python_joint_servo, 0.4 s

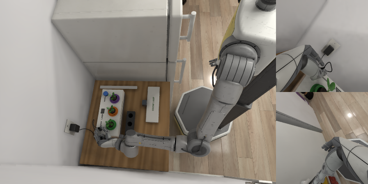R joints -48 31 -40 111 115 28 34, 118 -188 803, 81 51 -29, 8 -58 -81, 104, tips 9 -10 133, 25 112 135, 7 113 135, -11 113 131. L joints -4 36 14 84 82 -16 34, 598 601 1010, 80 -54 -25, -56 -83 1, 5, tips 16 -36 134, 18 -66 135, 7 -49 68, -11 -47 60. Torso joints 944. Base. Camera 182 645 2046, 27 -30 -92, -90 -41 -13
right.servo_j([-0.838, 0.549, -0.690, 1.933, 2.000, 0.485, 0.590])
right.gripper.move(0.104)
right.move_thumb(0.009, -0.010, 0.133)
right.move_index(0.025, 0.112, 0.135)
right.move_middle(0.007, 0.113, 0.135)
right.move_ring(-0.011, 0.113, 0.131)
left.servo_j([-0.073, 0.627, 0.241, 1.463, 1.431, -0.284, 0.591])
left.gripper.move(0.005)
left.move_thumb(0.016, -0.036, 0.134)
left.move_index(0.018, -0.066, 0.135)
left.move_middle(0.007, -0.049, 0.068)
left.move_ring(-0.011, -0.047, 0.060)
torso.move(0.944)
base.move(0.000, 0.000, 0.000)

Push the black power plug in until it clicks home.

left.servo_j([-0.080, 0.641, 0.216, 1.472, 1.395, -0.262, 0.639])
left.gripper.move(0.004)
left.move_index(0.017, -0.065, 0.135)
left.move_middle(0.007, -0.047, 0.080)
left.move_ring(-0.011, -0.044, 0.072)
